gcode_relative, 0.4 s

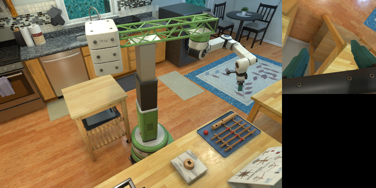R 667 -180 183, 28 2 -96, 52 84 17, 94. Base. Camera -385 -1072 1053, 18 76 -63, 96 -26 -5

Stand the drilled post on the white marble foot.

G91 G1 X-30.7 Y-56.9 Z-2.9 A7.4 B-0.6 C-22.9 S58.0
